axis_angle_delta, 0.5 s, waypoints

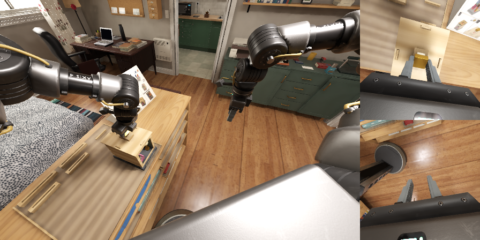R 421 -360 321, 0 0 -100, 76 -65 0, 37. L 550 116 231, 25 29 -92, 76 -64 0, 31. Base. Head -18 48. Camera 125 -25 718, 63 -21 -74, -31 -95 0

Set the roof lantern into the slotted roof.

right position: 0.0 0.0 0.0
left position: 0.0 0.1 0.6; rotation: 0.93 -0.12 0.35 0.1; gripper: 0.0
base: 0.0 0.0 0.0
